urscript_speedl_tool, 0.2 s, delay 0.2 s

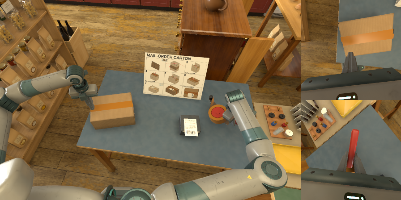R 473 894 457, 37 93 1, -74 30 -61, 22. L -347 826 521, 0 100 -3, 99 0 13, 0. Base. Camera 1029, -1 82 57, 100 2 0

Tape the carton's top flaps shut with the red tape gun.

speedl(in_tool([0.066, -0.059, 0.158, -0.57, -0.19, 1.03]), a=5) # right
rq_move(255) # right
speedl(in_tool([0.000, 0.000, 0.000, 0.00, 0.00, 0.00]), a=5) # left
rq_move(255) # left
set_base([0.000, 0.000, 0.00])
